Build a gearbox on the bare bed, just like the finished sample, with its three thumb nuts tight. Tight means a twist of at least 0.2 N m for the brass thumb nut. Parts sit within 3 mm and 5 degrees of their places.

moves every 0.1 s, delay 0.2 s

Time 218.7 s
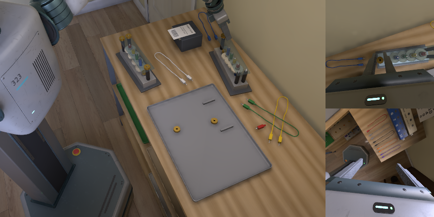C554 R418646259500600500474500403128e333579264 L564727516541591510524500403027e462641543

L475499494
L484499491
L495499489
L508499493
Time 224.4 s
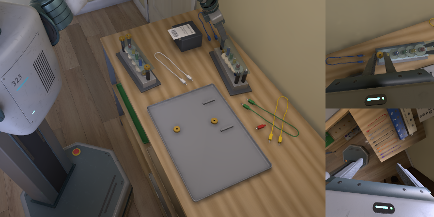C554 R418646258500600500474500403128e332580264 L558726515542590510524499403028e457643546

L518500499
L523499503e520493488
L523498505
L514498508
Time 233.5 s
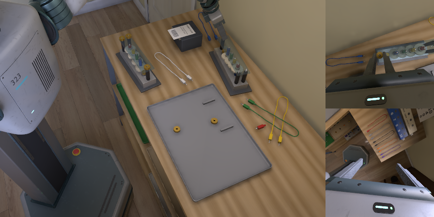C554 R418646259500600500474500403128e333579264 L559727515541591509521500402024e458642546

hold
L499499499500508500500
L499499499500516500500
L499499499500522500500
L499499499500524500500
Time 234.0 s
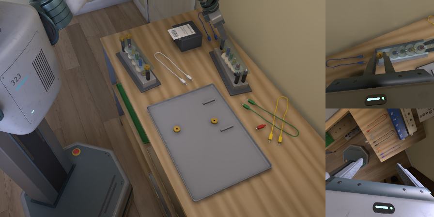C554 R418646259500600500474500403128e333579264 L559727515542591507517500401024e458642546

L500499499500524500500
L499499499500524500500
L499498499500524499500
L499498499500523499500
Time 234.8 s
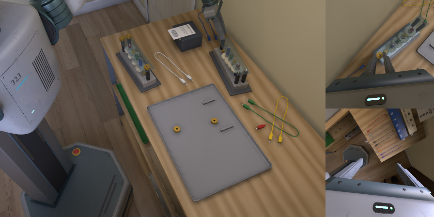C554 R418646259500600500474500403128e333579264 L560727515540591486469499405024e454644548

hold
hold
L499498499500501500510
L499498499500501500507
hold
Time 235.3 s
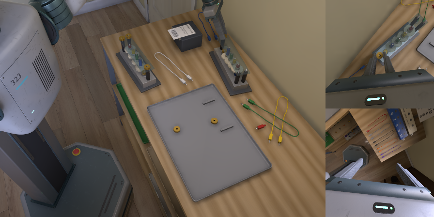C554 R418646259500600500474500403128e333579264 L560727515540591486467499406024e454644548

hold
hold
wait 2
L498489499
L498479496500499500500
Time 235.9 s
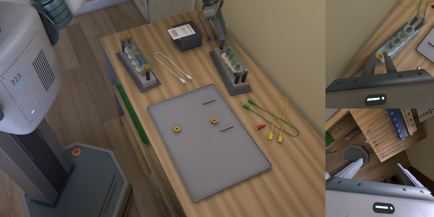C554 R418646259500600500474500403128e333579264 L560727515540591485466499406031e454644548

L497475485500498500500
L495479471501496500500e504492497
L494487454500494500500e511491494
L492494442500493500506e518489490
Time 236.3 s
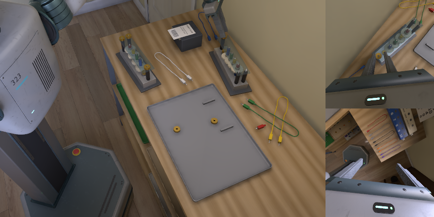C554 R418646259500600500474500403128e333579264 L559721512540591486468499405031e453643549

L491499435500492500500
L490502431500492500500
L490506431500492500500
L490509431500492500500
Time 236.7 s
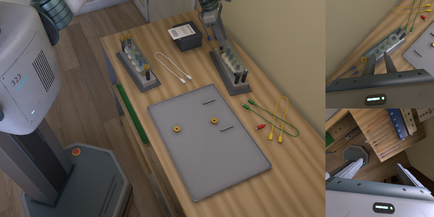C554 R418646259500600500474500403128e333579264 L556719494541591490475500403031e457640546

L490513432500492500500e540494472
L490517432499492500500e543494467
L490519433499492500500e546496461
L489521433499493500500e546500458
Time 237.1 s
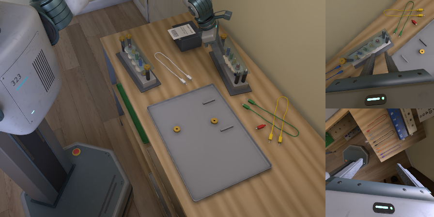C554 R418646259500600500474500403128e333579264 L552723472542591494484500401037e468638539

L489522434500493500500e547503453
L490522434500492500500e547507449
L490522434500492500500e545510446
L490522434499492500500e543511442
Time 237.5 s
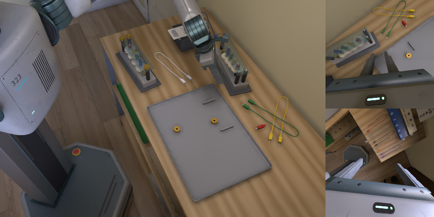C554 R418646258500600500474500403128e333579264 L548730451542591497493500400037e482637525

L490522436499493500500
L491520439499493499500
L491518449500494499500
L493513461500495499500
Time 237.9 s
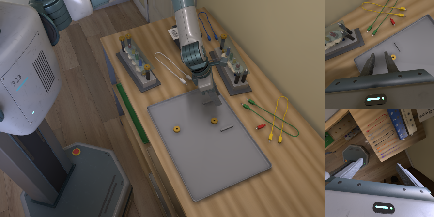C554 R418646258500600500474500403128e333579264 L545737429542591501502500400037e496640507

L496507477
L497504489
hold
hold
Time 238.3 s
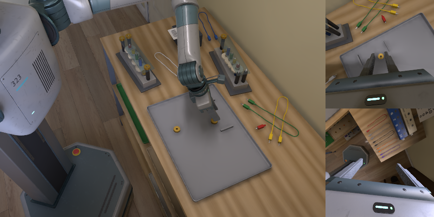C554 R418646258500600500474500403128e332579264 L542742417542591503507500400037e502645492

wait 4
L500499502
L500499503
Le500496500
hold
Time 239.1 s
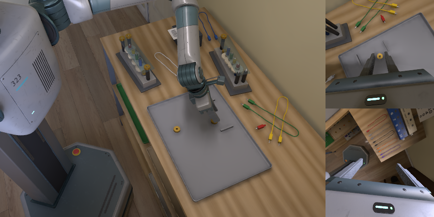C554 R418646258500600500474500403128e332579264 L542742417542591503507500400037e503646491

hold
hold
hold
L499507501
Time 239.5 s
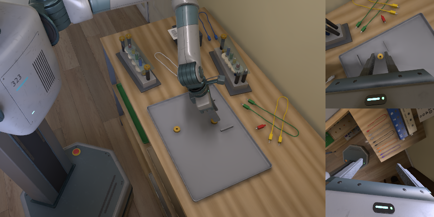C554 R418646258500600500474500403128e332580264 L543742417542590503507500400037e503645491

L499515501
L499522501
L500523500
L500520500
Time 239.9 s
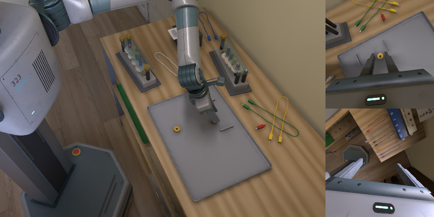C554 R418646258500600500474500403128e332580264 L542745417542591503507500400037e503646491

L500515500
L499509501
hold
L499501501
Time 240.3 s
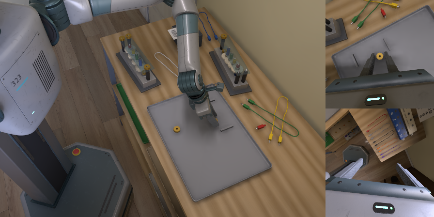C554 R418646258500600500474500403128e332580264 L543751417542591503507500400037e503651490

L499500501500500500463
hold
hold
hold
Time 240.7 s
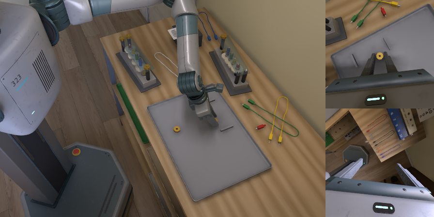C554 R418646258500600500474500403128e332580264 L543752417542591503507500400024e503652490

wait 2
L500489500
L501478502e499485504
L505469508499499500500e497479510
L510465518e493476516
L518465530500497501500e490477522
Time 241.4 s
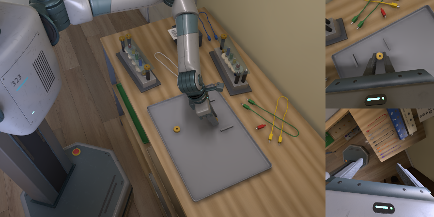C554 R418646258500600500474500403128e332579264 L543750417542591503507500400024e503650490

L525463540500496501500e486478528
L531462546500495500500e484478529
L533462549500495500500e483480529
L533462550500495499500e483482527
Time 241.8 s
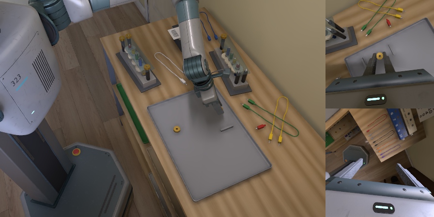C554 R418646258500600500474500403128e332579264 L548739424542591504510500400024e500642497

L533462551500494500500e484484524
L534466552501494499500e486487520
L535471553501494500500e487491518
L536480554500494500500e490496514
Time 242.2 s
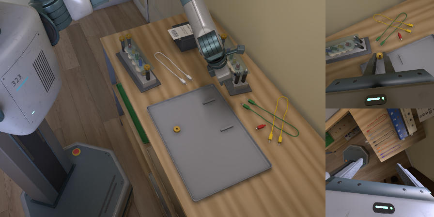C554 R418646258500600500474500403128e332580264 L560727440541591506515500401024e495636507

L535489553500494500500e492500511
L527500542500496499500
L518508529
L509509515
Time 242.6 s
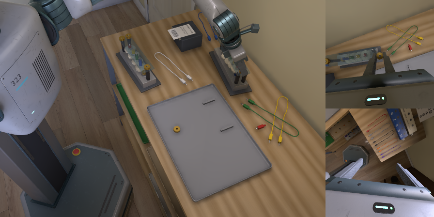C554 R418646258500600500474500403128e332579264 L572719456540591509522500402024e492634512

L504505507501499499500
hold
hold
hold
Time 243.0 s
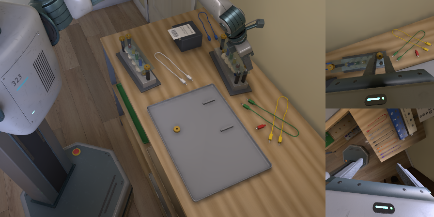C554 R418646259500600500474500403128e332580264 L577722463541591510524500403024e491636513

hold
L499499500499500500500
L498499499
hold
hold
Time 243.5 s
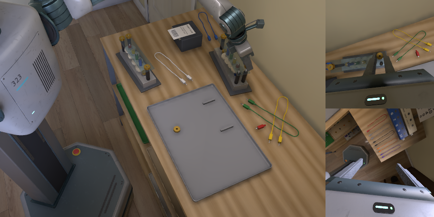C554 R418646258500600500474500403128e332580264 L577722463541591510524500403024e491636513

L499499500
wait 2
L499502500
L499505501
L499506501
L499506501
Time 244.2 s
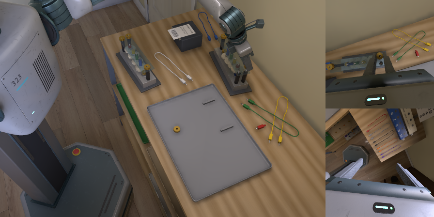C554 R418646258500600500474500403128e332580264 L577722463541591510524500403024e491636513

L499506500
L499505500
hold
hold
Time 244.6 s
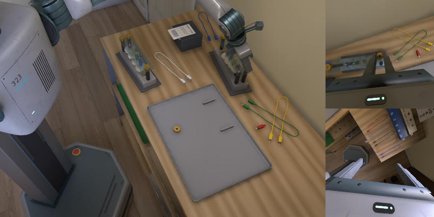C554 R418646258500600500474500403128e332580264 L577725463541591510524500403024e491637513

hold
L499499500500500500510
L499499500500500500503
L498500500
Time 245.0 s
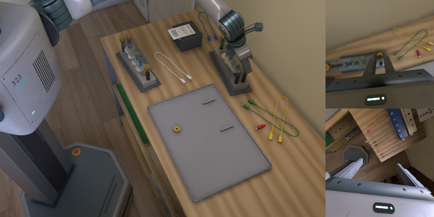C554 R418646258500600500474500403128e332580264 L577726463541591510524500403024e491638513

L493501499
L488503497
L488502494
L493501492
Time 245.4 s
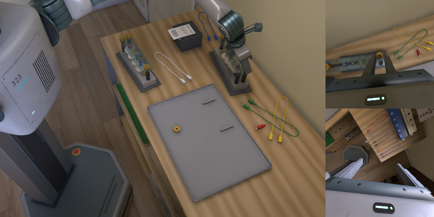C554 R418646258500600500474500403128e332580264 L576726463541591510524500403027e491638513

L504500495
L514500499
L521499502
L522499505
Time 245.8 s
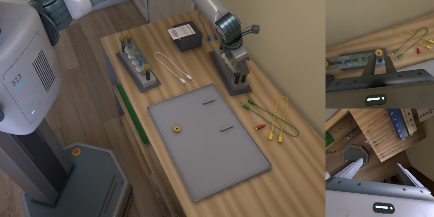C554 R418646259500600500474500403128e333580264 L575727462541591511525500403029e491638513

L515499508
L504498510e498498503
L491498506
L481498501
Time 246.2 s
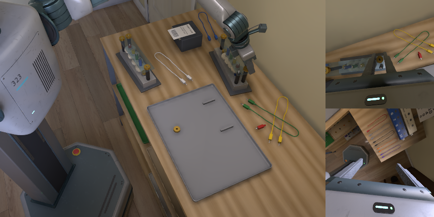C554 R418646259500600500474500403128e333580264 L580727464540591511525501403028e493639511

L476499497
L476499495
L484499492
L495499490
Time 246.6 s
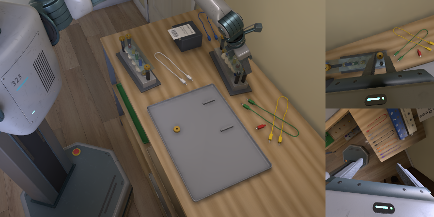C554 R418646258500600500474500403128e332579264 L576727464541591510524499403028e491638514

L508499493
L518499499
L523499503
L523499505
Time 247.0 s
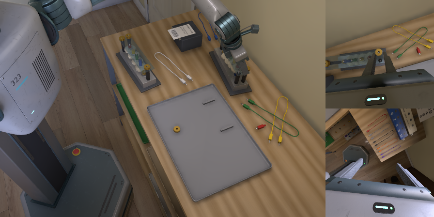C554 R417646259500600500474500403128e332579264 L574727462541591511525500403028e491638514

L515499508
L504498510
L491498506
L481498502
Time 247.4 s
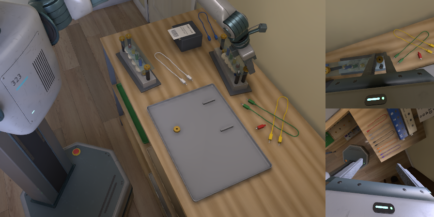C554 R418646259500600500474500403128e333579264 L581727464540591510525500403027e493639511

L476499497e493495509
L476499495
L484499491
L494500489
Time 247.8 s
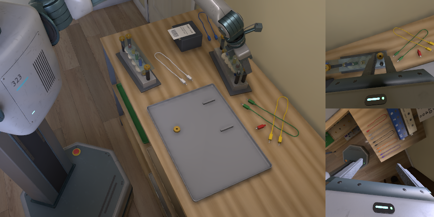C554 R418646258500600500474500403128e332579264 L576727464541591510524499403028e491639514

L508499493
L517500499
L523499503
L523499505
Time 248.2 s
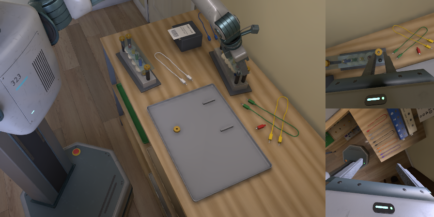C554 R417646259500600500474500403128e332579264 L574727462541591511525500403028e491638514

L515499508
L504498510
L491498506
L481498502
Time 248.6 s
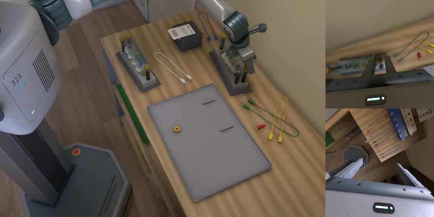C554 R418646259500600500474500403128e333579264 L581727464540591510525500403027e493639511

L476499497
L476499495
L484499491
L495499490
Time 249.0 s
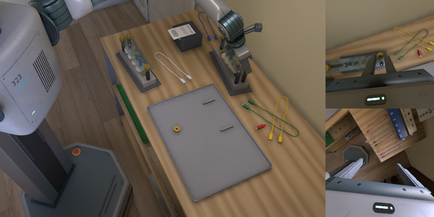C554 R418646258500600500474500403128e332579264 L577727464541591510524499403028e491639514

L508499493e509497487
L517500499
L523500503
L523499505
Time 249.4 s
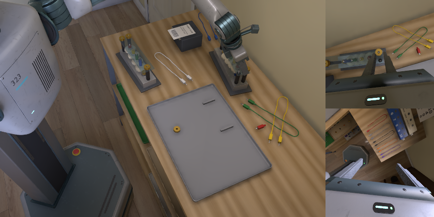C554 R417646259500600500474500403128e332579264 L574727462541591510525500403028e491638514

L515499508
L504498510
L491498506
L481498502
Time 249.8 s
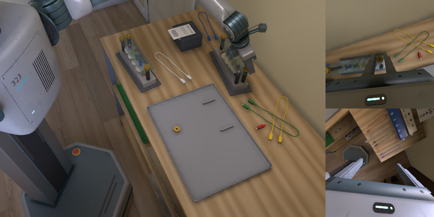C554 R418646259500600500474500403128e333579264 L581727464540591510525500403027e493638511

L476499497
L476499495
L484499491
L494500490
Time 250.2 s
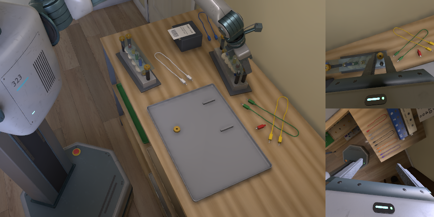C554 R418646258500600500474500403128e332580264 L576727464541591510524499403028e491638514

L507500493
L517500499
L523499503
L523499505e509499487
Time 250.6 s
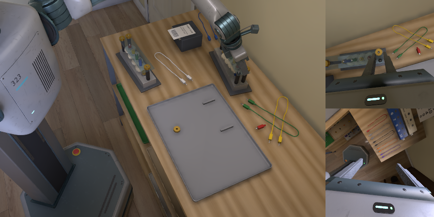C554 R417646259500600500474500403128e332580264 L574727462541591510525500403028e491638514

L515498508e504498494
L506498511e499500502
L500498509
hold
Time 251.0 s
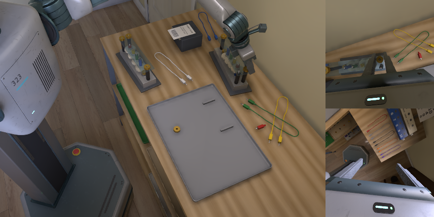C554 R418646259500600500474500403128e333580264 L581727464540591510525500403027e493638511

hold
L498499503
hold
hold
L489499500
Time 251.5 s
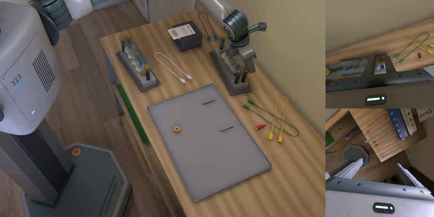C554 R418646258500600500474500403128e332579264 L581727465541591510524499403028e492639512

L481499498
L475499496
L475499495
L483499492
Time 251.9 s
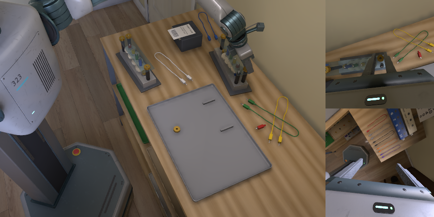C554 R418646258500600500474500403128e332579264 L579727464541591509524499403029e492638513

L495500490
L508500494
L517500499
L523499503
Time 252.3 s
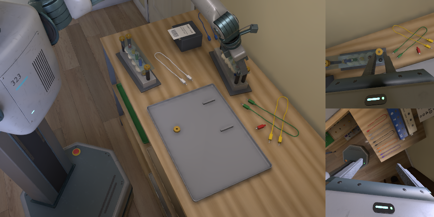C554 R417646259500600500474500403128e332579264 L573727462541591510524499403027e490638515

L523498506
L515498509e503498495
L504498510e498497502
L490498506e494496508
